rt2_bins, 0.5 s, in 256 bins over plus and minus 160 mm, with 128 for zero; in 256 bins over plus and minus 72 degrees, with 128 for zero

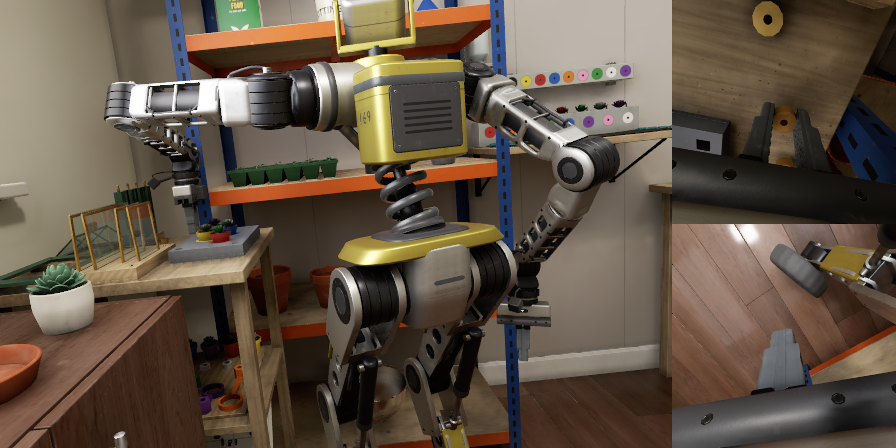R -24 -271 528, -9 11 -99, 64 77 3, 0. L 478 370 859, 0 0 -100, 94 -34 0, 21. Base. Camera -790 424 1033, 93 -34 -17, -36 -93 -10

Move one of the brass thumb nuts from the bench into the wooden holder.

0 128 128 128 128 128 128 254 128 128 118 128 128 128 231 128 128 128
